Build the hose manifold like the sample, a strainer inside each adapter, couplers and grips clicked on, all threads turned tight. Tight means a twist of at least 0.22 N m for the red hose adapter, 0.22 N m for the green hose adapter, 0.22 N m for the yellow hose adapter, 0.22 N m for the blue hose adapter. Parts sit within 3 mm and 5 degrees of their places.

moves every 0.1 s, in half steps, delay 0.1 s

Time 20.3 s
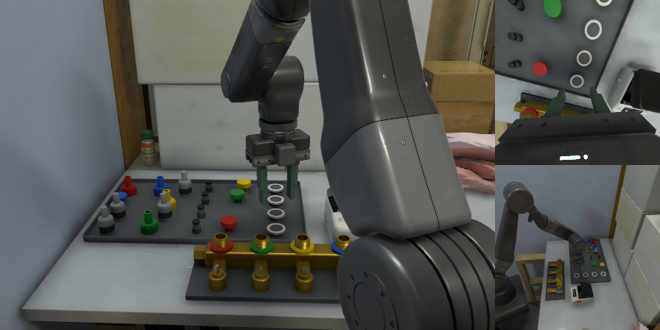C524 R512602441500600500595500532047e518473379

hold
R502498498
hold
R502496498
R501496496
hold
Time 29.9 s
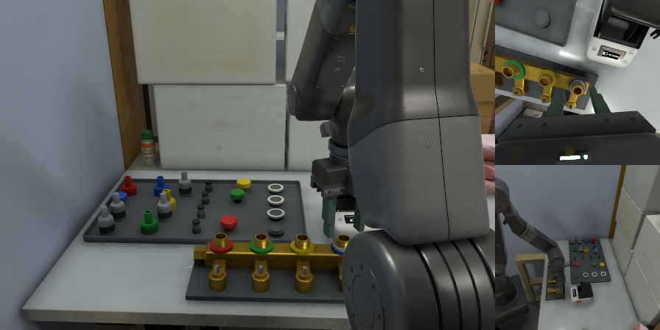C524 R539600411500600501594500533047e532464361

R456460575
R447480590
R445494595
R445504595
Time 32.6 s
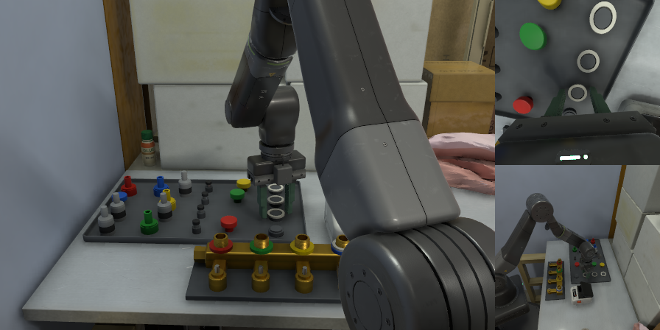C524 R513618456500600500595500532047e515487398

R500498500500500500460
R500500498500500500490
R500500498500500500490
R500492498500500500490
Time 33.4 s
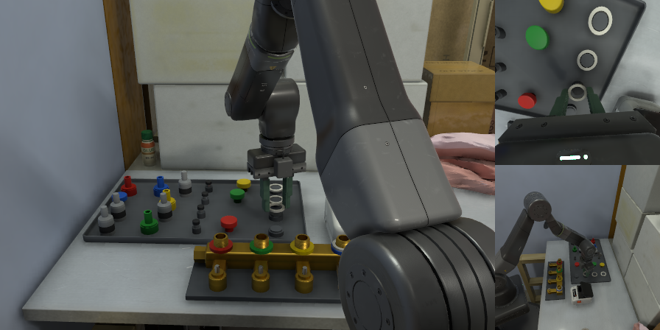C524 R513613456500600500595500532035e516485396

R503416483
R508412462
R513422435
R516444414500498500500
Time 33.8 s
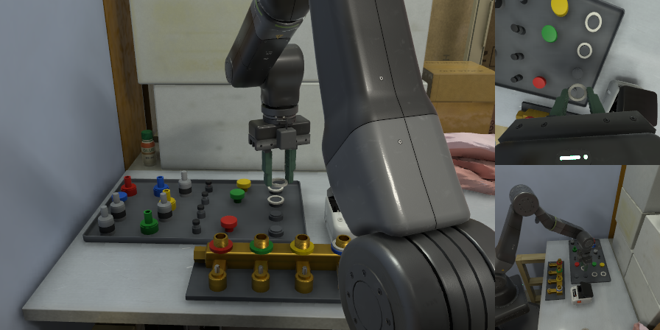C524 R514596450500600500595500532035e519476384

R518468402
R519488397
R521500395
R519518399
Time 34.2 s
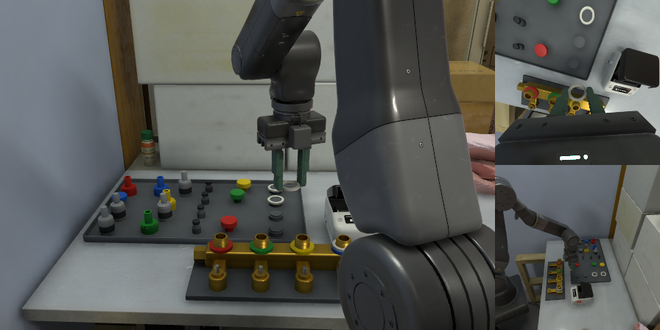C524 R518590429500600500594500533035e524466366

R517536412500498500500
R513548435
R506550466
R502538487
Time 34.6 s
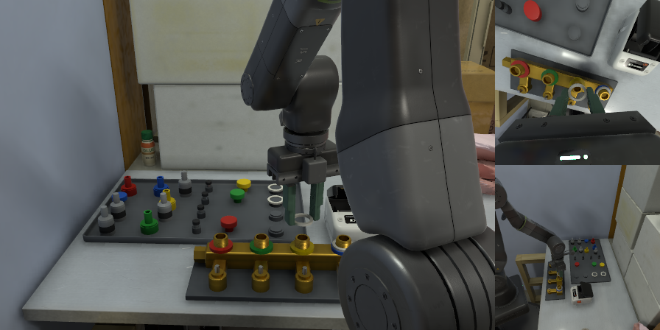C524 R521599412500600501594500534035e526463359

R500516498
hold
hold
hold
R502506500
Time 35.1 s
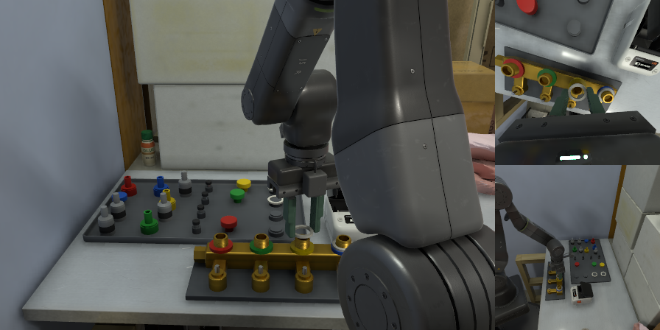C524 R521602411500600500594500534035e524465362

R502512498
R500514498
R500512498
R500512500
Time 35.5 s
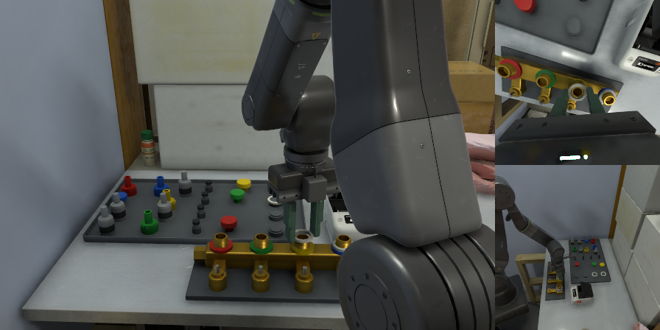C524 R521605411500600500594500534035e523466364

R500514500
R500520500
R500520500
R500520500
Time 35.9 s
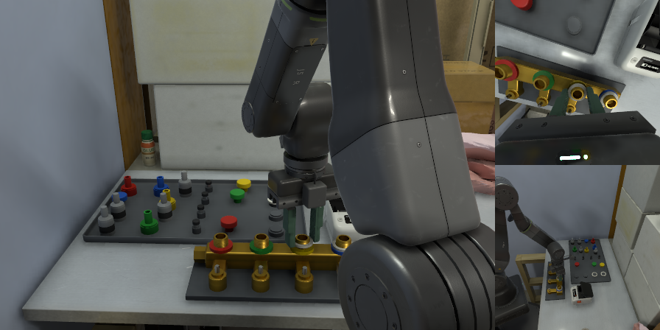C524 R522607411500600500594500534035e522467367

R500520500
R500520500
R500526500
R500528500
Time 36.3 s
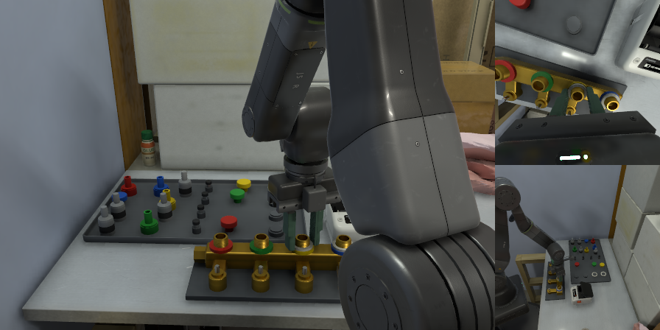C524 R522609411500600501594500534035e521468369

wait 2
R500526500
R500518500
R500510500
R500504500
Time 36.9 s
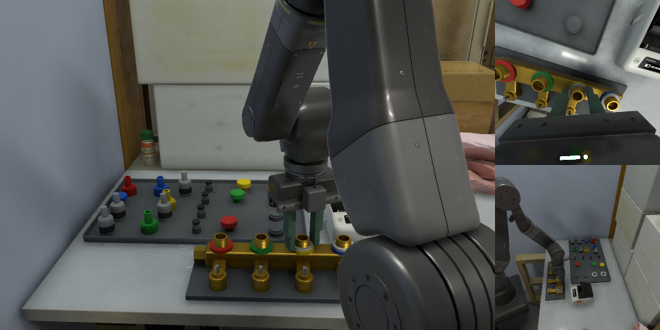C524 R522609411500600500594500534035e521468369

R500500500
R500498500
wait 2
R500498500500500500512
hold
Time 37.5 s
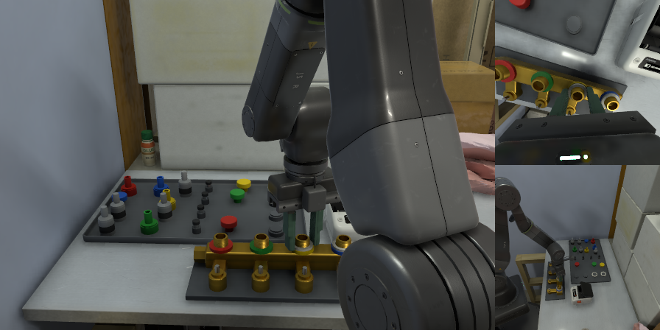C524 R522609411500600500594500534035e521468369

hold
hold
R502484498
R502458498
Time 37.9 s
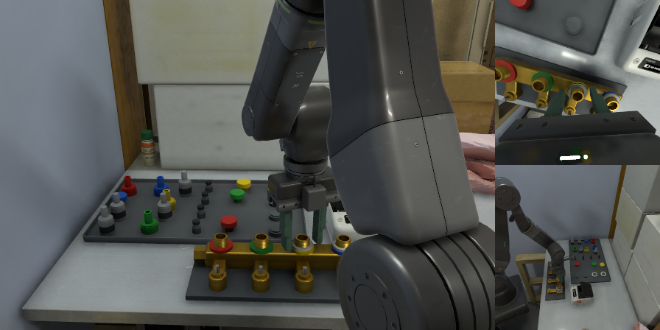C524 R521608411500600500594500534047e522468369

R499438508
R496430525
R493440552
R490458581
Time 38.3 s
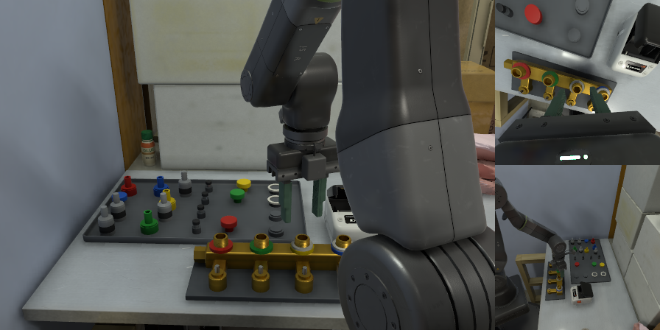C524 R521596414500600500594500534047e526464359

R488478597
R487490602
R487496604
R485502604
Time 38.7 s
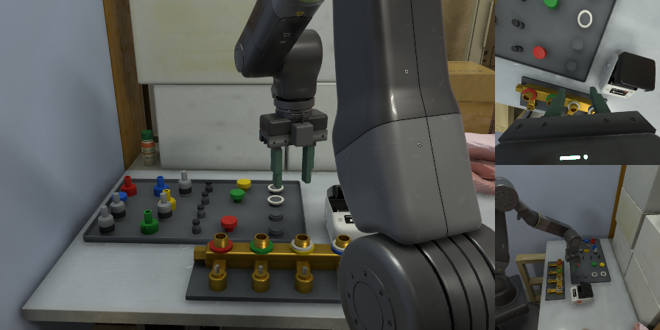C524 R518590437500600500594500534047e524467368

R485508602
R487514600
R488526595502502500500
R488540585
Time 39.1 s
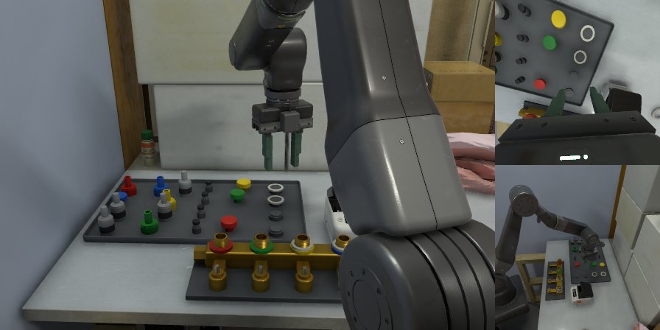C524 R515592460500600500594500534047e521476384

R492548562
R497548531
R500534510
R500516500
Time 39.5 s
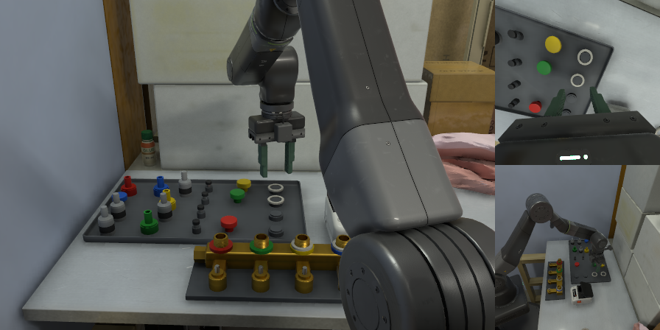C524 R514603471500600500594500533047e518486398

hold
hold
hold
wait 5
R500520500
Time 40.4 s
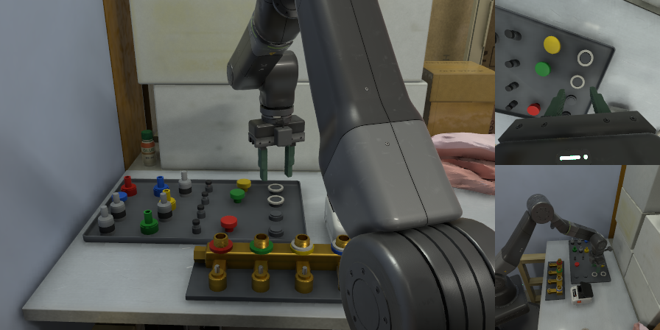C524 R514604471500600500594500533047e518487399

R500542500
R500554498
R500550498
R502540498
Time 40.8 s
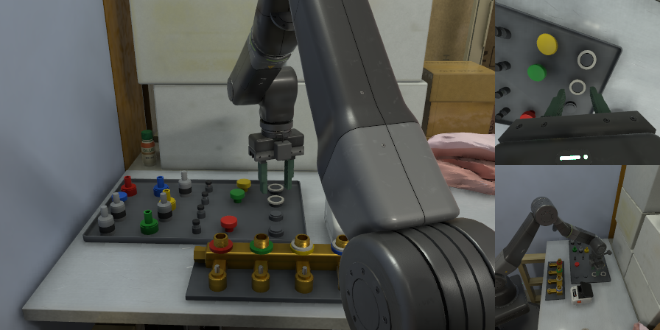C524 R514613471500600500594500533047e517491402

R502526498
R500512500
hold
hold
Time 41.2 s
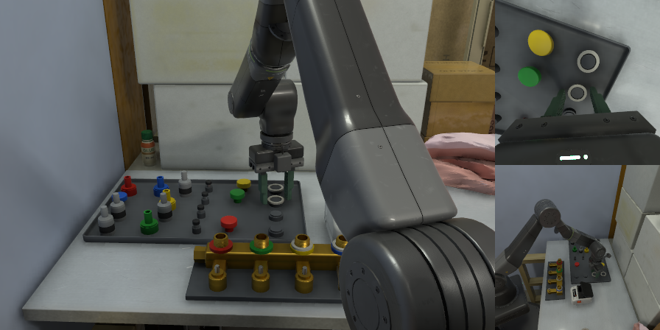C524 R514618471500600500594500533047e516494405

hold
R500498498500500500460
R500498498500500500460
R500498498500500500460
R502498498500500500460
hold
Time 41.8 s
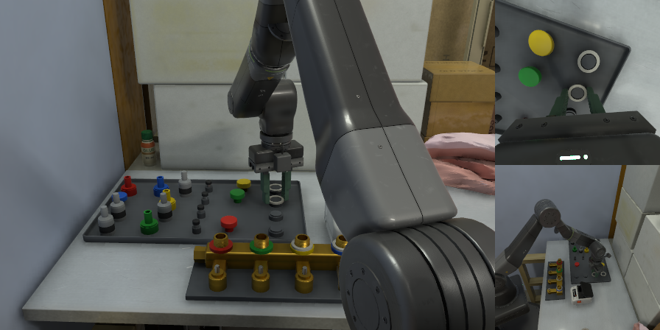C524 R514618471500600500594500533035e516494405

hold
R500492498
R500482498
R500466498
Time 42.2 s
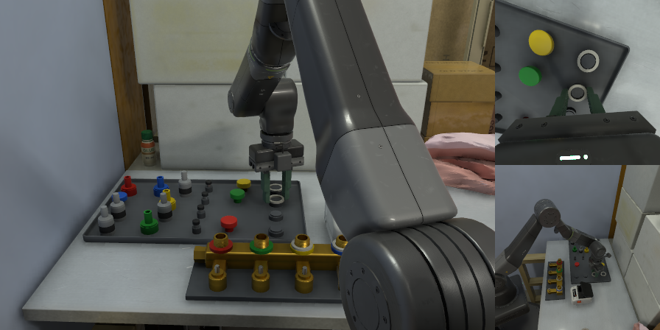C524 R514617471500600500594500533035e516494405

R500450500
R499432492
R496414478
R492412455
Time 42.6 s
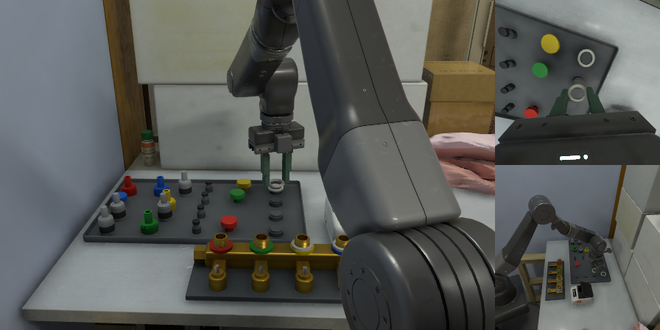C524 R514605470500600500594500533035e517488400

R489430427
R486454405
R482472396
R481482392498502500500
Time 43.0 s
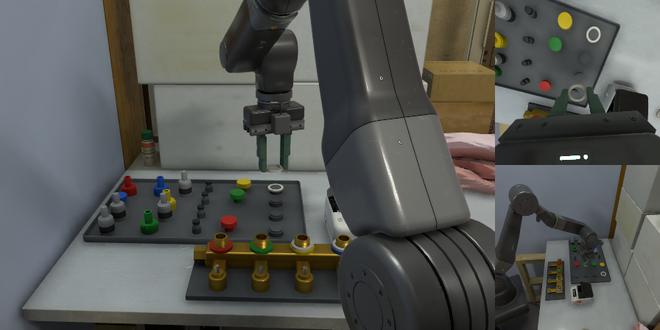C524 R511591453500600501594500533035e519476384

R483486389
R483492389
R483500391
R485518399
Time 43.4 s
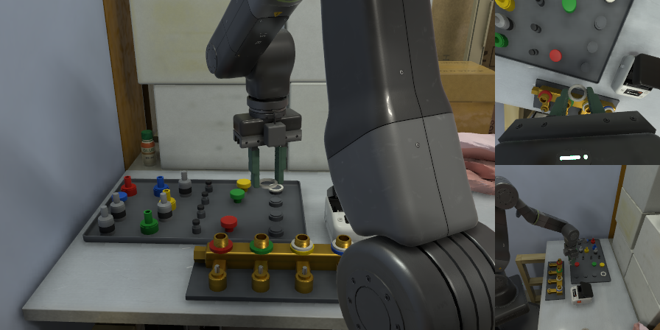C524 R507589429500600500595500532035e520467366

R487540411
R489552435
R494554466
R498540490
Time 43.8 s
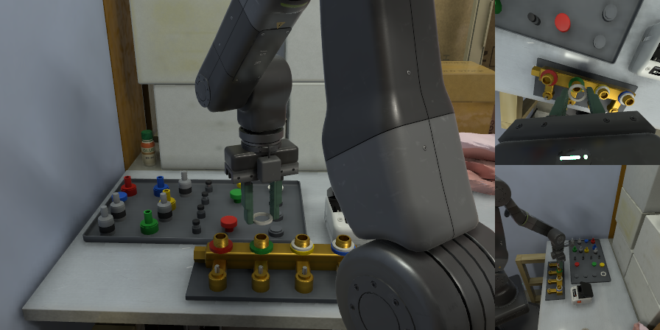C524 R504598413500600500595500532035e519465359

R502518498
hold
hold
hold
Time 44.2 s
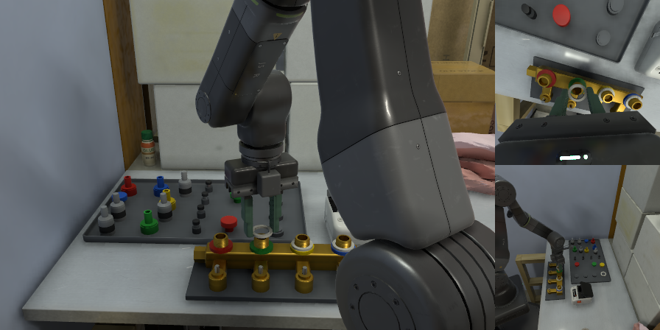C524 R504602412500600500595500532035e516466363

R500504500
R500510500
R500514500
R500514500
R500512498
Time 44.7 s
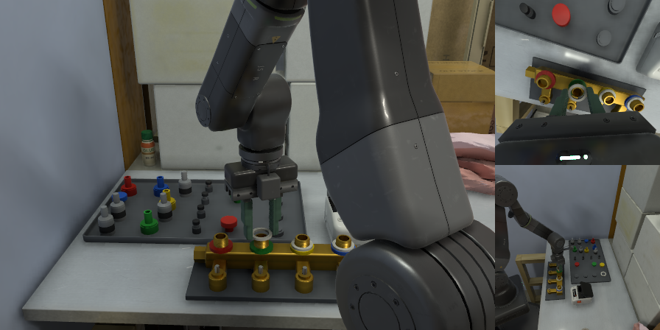C524 R504604412500600500595500532035e515467364

R500514500
R500520500
R500522500
R500526500
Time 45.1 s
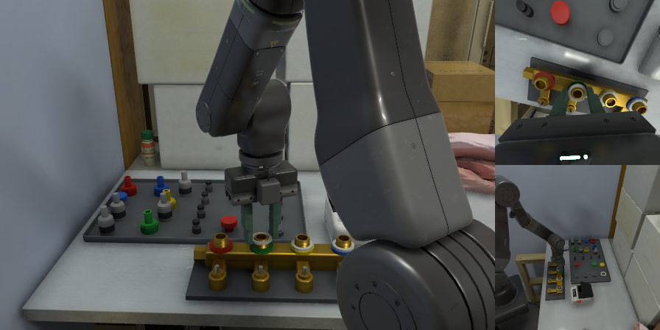C524 R504606412500600500595500532035e514468366

R500526500
R500526500
R500526500
R500528500
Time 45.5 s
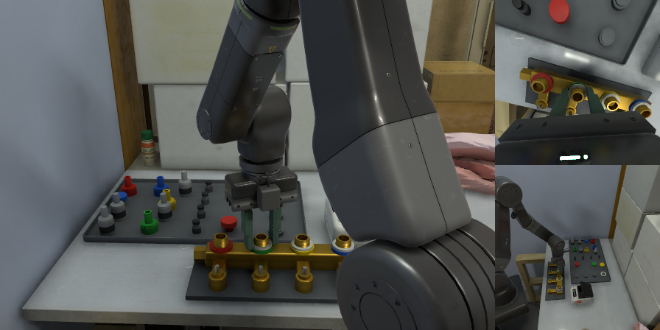C524 R504609412500600500595500532035e513469368

R500528500500502500500
hold
R500526500
R500518500
R500510500
R500504500
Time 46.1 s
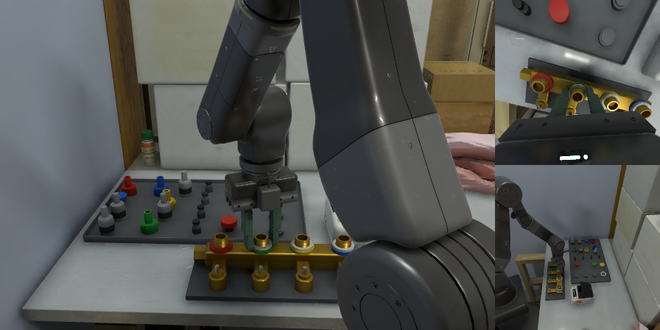C524 R504609412500600500595500532035e513469368

R500500500
hold
R500498500
hold
hold
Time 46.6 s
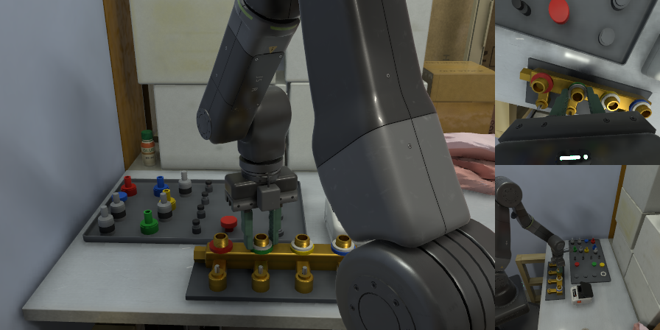C524 R504609412500600500595500532035e513469368

R500498500500500500512
hold
hold
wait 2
R502500498
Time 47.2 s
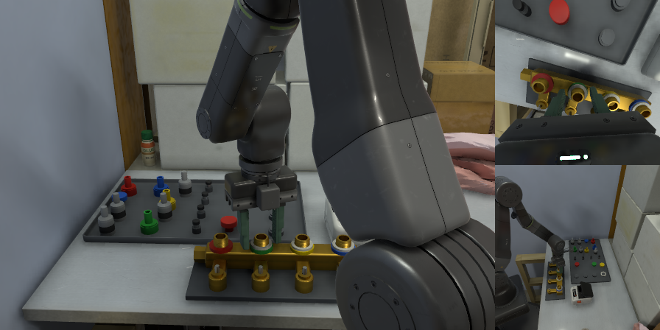C524 R504608412500600500595500532047e513469368

R502484498
R502456498
R502436510
R505432532
R510442559
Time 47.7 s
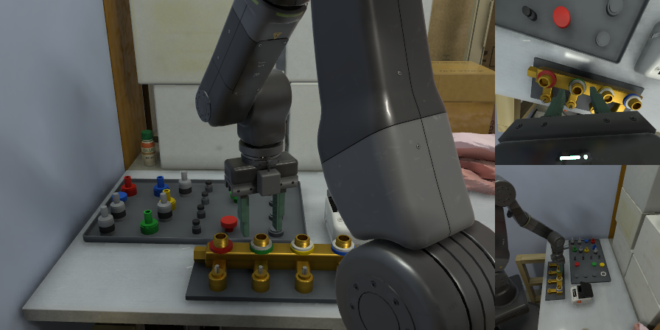C524 R504600413500600500595500532047e517466362

R512460583
R513478599500502500500
R514488605
R516494605
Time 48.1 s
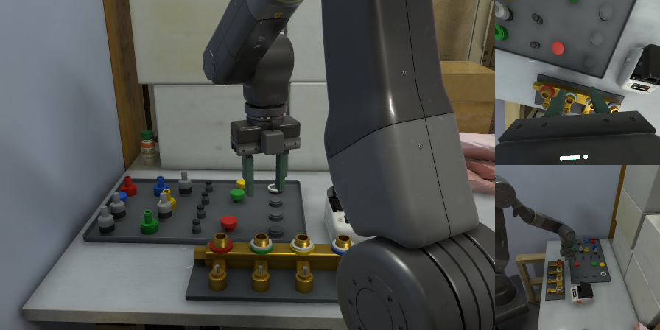C524 R506591430500600500595500531047e520467366

R516498605
R516502605
R516506603
R516510603
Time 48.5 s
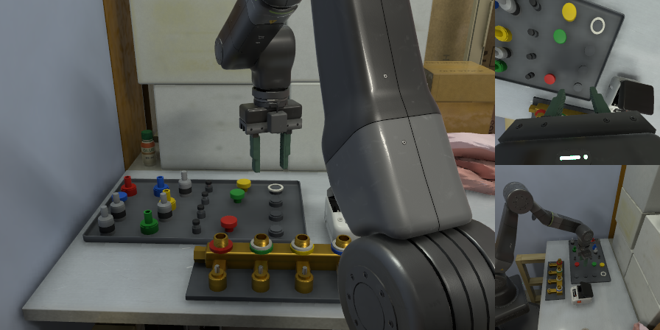C524 R510590454500600500595500531047e519474382

R516514603502502500500
R515524599
R514536591
R510546569
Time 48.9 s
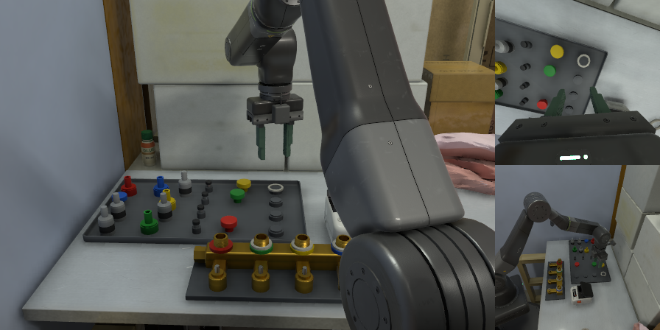C524 R513594477500600500595500530047e518486398

R504548536
R502534512
R500514500
hold
